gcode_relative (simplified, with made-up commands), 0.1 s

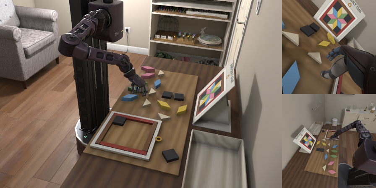R 416 -294 98, -4 -2 -100, 98 19 -4, 42, tips 13 12 104, 20 67 105, 5 67 105, -8 34 56, -18 33 51. Base. Camera 920 -1322 824, -36 76 -54, 89 45 3

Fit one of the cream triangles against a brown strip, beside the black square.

G91 G1 X2.7 Y23.2 Z0.3 A0.1 B-0.5 C0.1 S42.4
